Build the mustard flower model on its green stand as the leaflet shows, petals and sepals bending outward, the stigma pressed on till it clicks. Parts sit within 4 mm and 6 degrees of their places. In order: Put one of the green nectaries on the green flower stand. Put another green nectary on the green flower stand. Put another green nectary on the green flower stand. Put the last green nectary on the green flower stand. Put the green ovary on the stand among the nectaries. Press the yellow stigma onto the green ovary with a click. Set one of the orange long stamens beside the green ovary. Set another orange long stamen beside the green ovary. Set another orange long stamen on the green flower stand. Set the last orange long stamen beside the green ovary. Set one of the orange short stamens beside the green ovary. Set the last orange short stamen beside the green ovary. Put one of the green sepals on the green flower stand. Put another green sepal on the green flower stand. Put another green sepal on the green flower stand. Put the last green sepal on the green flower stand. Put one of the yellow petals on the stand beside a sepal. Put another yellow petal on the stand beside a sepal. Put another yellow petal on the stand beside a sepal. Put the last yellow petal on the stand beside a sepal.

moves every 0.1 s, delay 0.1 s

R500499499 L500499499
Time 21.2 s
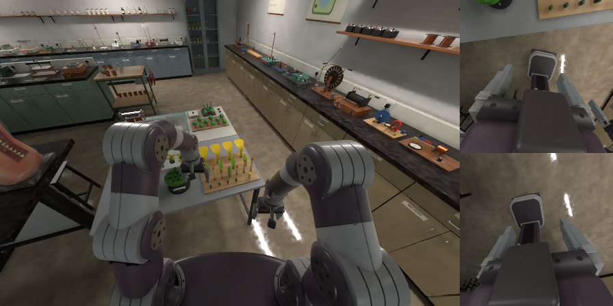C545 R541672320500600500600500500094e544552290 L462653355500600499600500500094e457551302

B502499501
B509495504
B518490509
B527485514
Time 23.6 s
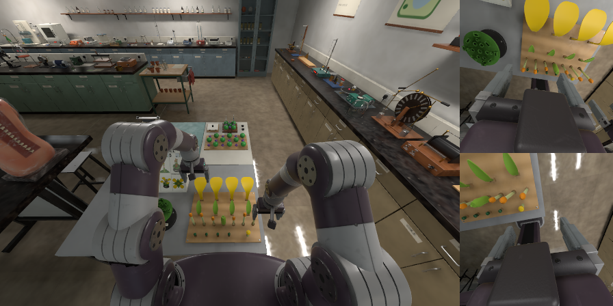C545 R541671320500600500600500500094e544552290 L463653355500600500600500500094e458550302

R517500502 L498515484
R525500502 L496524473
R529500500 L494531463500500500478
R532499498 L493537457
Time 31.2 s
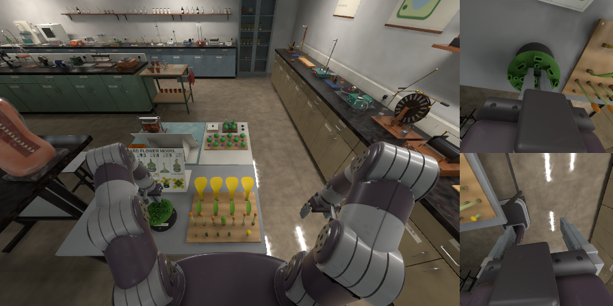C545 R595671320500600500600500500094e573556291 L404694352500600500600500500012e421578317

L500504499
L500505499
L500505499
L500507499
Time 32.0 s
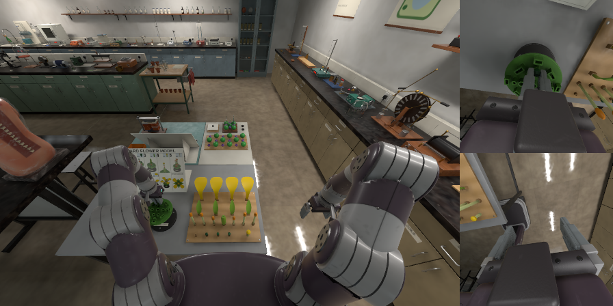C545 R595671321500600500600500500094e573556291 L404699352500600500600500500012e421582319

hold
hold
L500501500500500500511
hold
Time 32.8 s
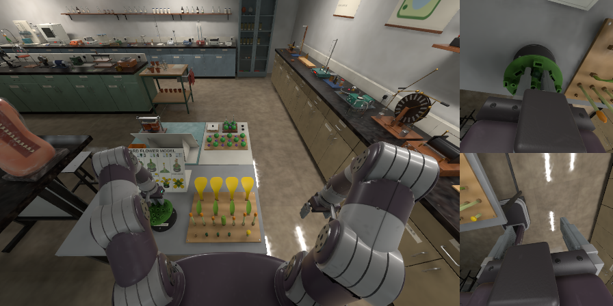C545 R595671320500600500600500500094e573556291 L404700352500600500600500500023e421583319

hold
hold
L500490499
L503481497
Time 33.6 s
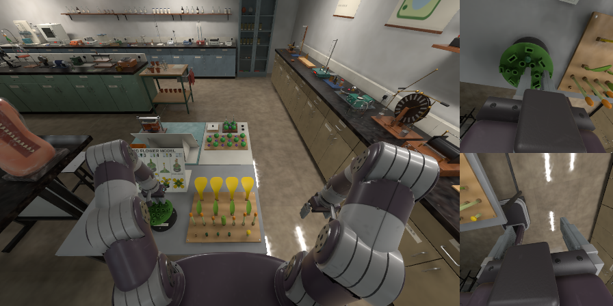C545 R595671320500600500600500500094e573556291 L412691347500600500600500500023e425574316

L555483471
L556487469499500499505
L556493468
L556499468500500499503
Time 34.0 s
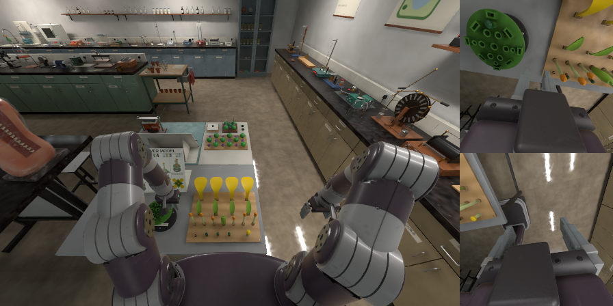C545 R595671320500600500600500500094e572556291 L435684335499600500600501501028e439563310

L556506469
L554514470
L549526472e539520515
L542537475e539532523
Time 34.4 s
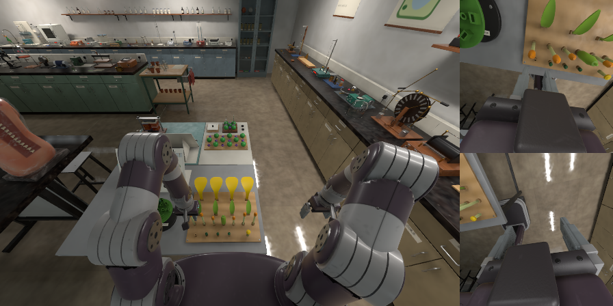C545 R595672321500600500600500500094e572556291 L458688323500600501600500501030e455561309

L530546482e536544525
L520550489e528551525
Re500500500 L510544494e515546520
L503533497
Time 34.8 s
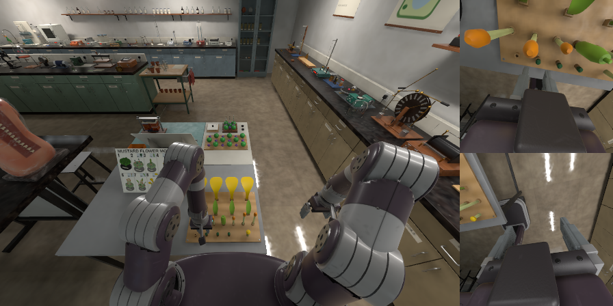C545 R595671321500600500600500500094e572556291 L469708316499600500600501501030e470578319

L500521498
L500513498
L500506499
hold
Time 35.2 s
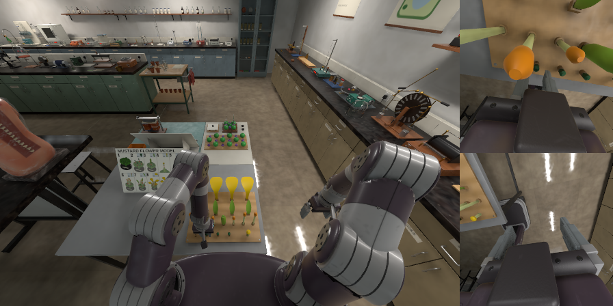C545 R595671320500600500600500500094e572555291 L470716316500600500600500501030e472589323

hold
hold
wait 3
L499507498
L498513498
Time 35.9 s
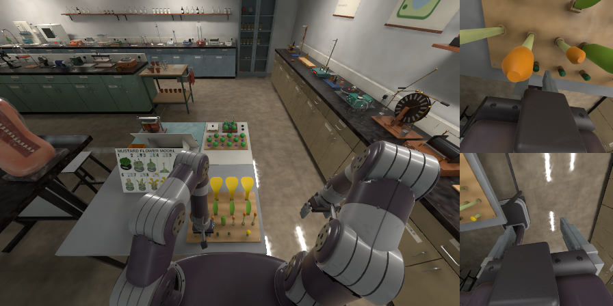C545 R595671320500600500600500500094e572555291 L470717316500600500600500501030e472590324

L498512499
L499507500500501500500
L500503499
L500500499500500500500
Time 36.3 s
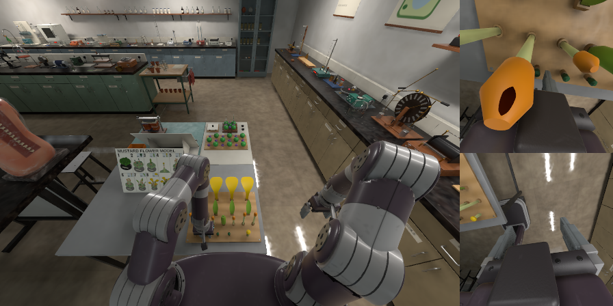C545 R595671320500600500600500500094e572555291 L470722315500600500600500500030e472595325

hold
hold
L499500499500500500479
hold
hold
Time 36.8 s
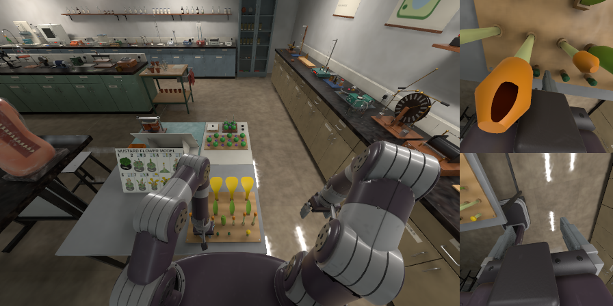C545 R595671320500600500600500500094e572555291 L470722315500600500600500500016e472595325

hold
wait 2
L499497499500500500490
L499494499
L499490499
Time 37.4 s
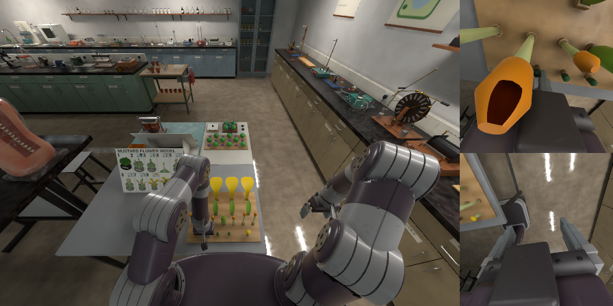C545 R595671320500600500600500500094e572555291 L470721315500600500600500500012e472595325

L499485500
L498473500
L494461501
L482453504
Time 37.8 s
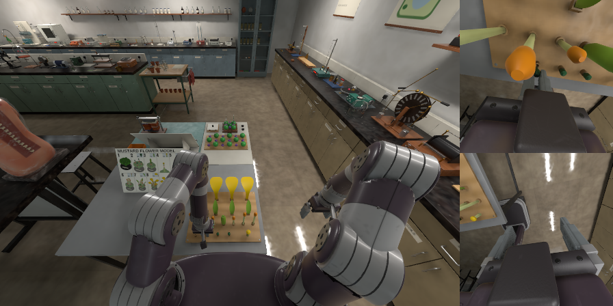C545 R595671320500600500600500500094e572555291 L470714316500600500600500500012e471587323

L469452508
L456459512
L446468516
Re500500501 L441477518e453483483
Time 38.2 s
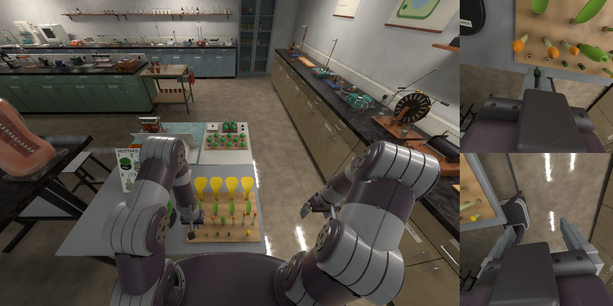C545 R595671321500600500600500500094e572555291 L458695320500600500600500500012e457568315

L439485517e456491487
L436490518
L435493519
L434497519
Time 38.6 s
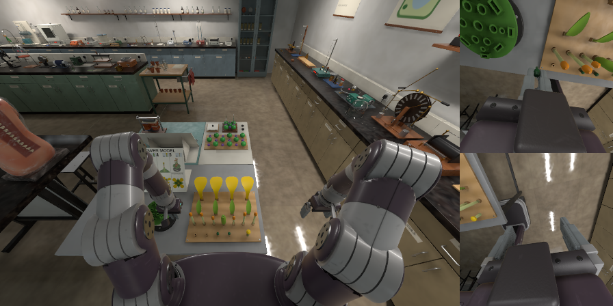C545 R595671321500600500600500500094e573555292 L430687329501600500600499500012e433563309

L434501519
L437505518
L442508516
L456512511
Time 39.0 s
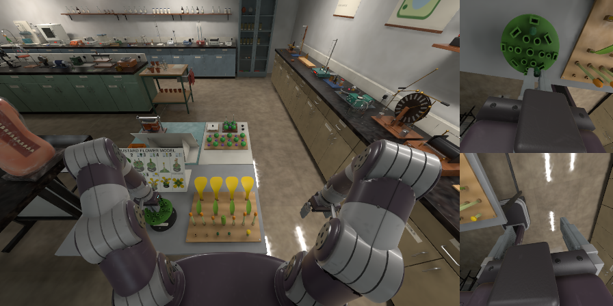C545 R595671321500600500600500500094e573555292 L406687336501600499600499500012e422568309

L472514507
L486513503
L496510500
L500506499
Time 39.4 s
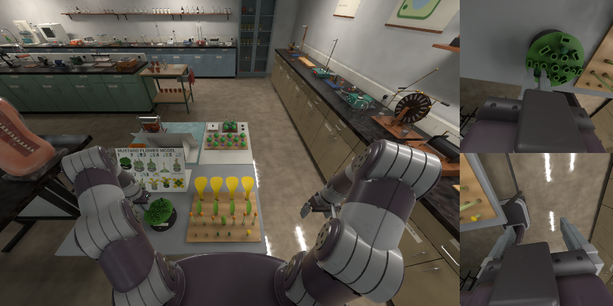C545 R595671320500600500600500500094e573555291 L393693340501600499600499500012e414576311

hold
hold
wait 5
L501500499
L501502499
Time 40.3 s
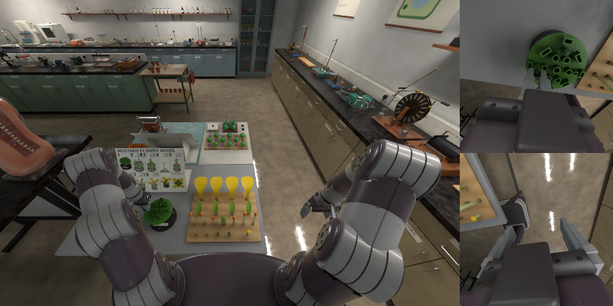C545 R595671320500600500600500500094e573555291 L393695340500600500600500500012e413577311

L501503499
L501504499
L501505499
L500505500
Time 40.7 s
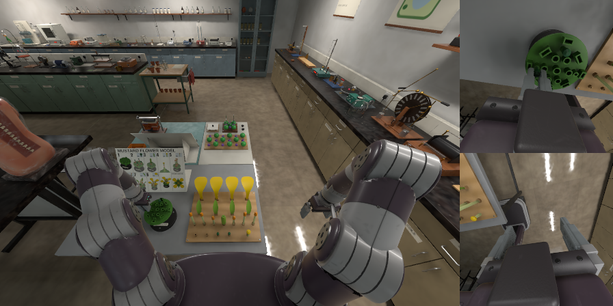C545 R595671320500600500600500500094e573555292 L393696340500600500600500500012e413578312

L500505500
L500505500
L500504500
L500503500
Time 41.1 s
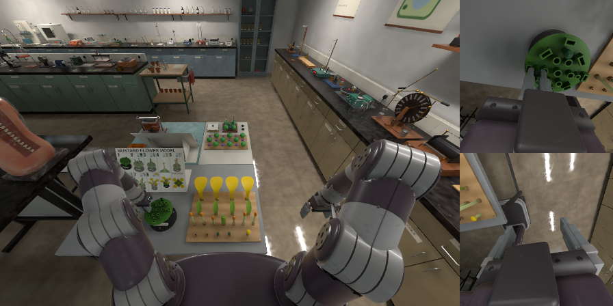C545 R595671321500600500600500500094e573555292 L393699340500600499600500500012e413580313

hold
hold
L500500500500500500511
hold
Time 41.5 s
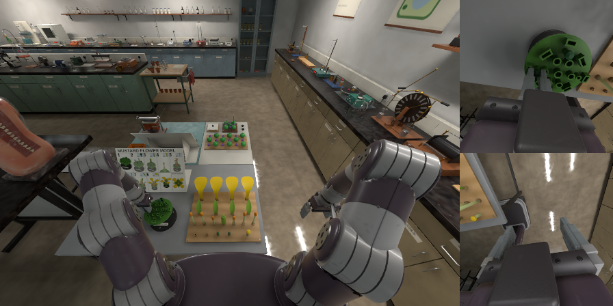C545 R595671321500600500600500500094e573555292 L393699340500600499600500500012e412581313

hold
hold
hold
hold
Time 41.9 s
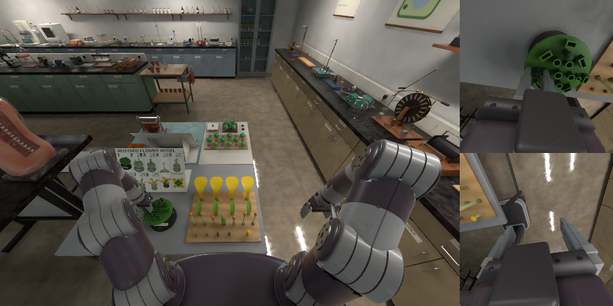C545 R595671320500600500600500500094e573555291 L393700340500600499600500500023e413581313

hold
hold
L501490499
L503479498
L513475495
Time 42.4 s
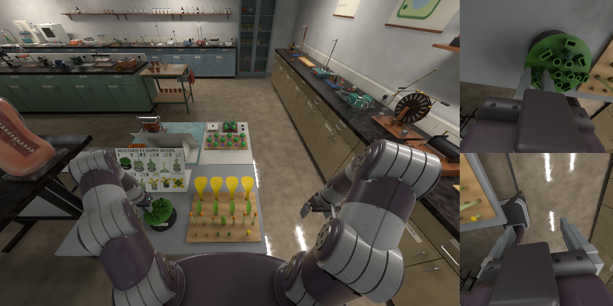C545 R595671320500600500600500500094e573555291 L393698340500600499600500500023e413580312

L527476492
L543480489
L555484486
L562488484
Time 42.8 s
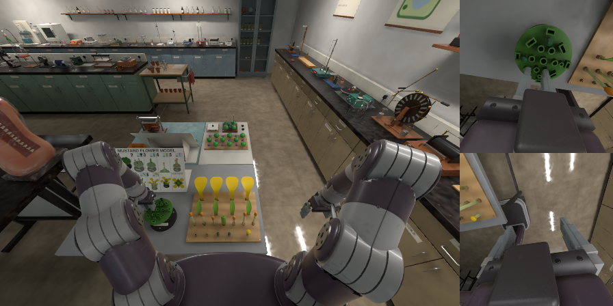C545 R595671320500600500600500500094e573555291 L404688338500600500600500500023e421569310

L563493483500500499503
L563498482
L563501482500500499504
L563504482
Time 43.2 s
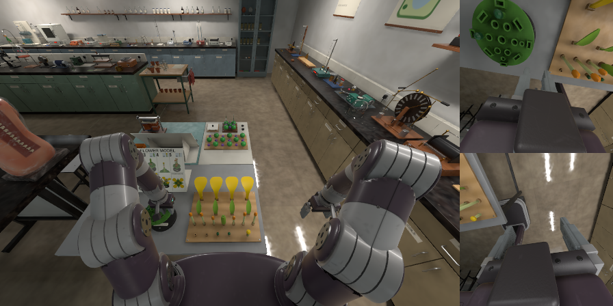C545 R595671320500600500600500500094e573555292 L430685331499600500600501500026e437562309

L563507482
L563511482
L562516482
L559522483
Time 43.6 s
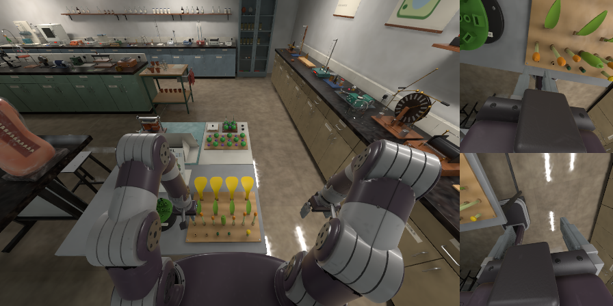C545 R595671321500600500600500500094e573555292 L456688324499600500600501500029e456562309

L556529483
L546537485
L535541491
L522538496
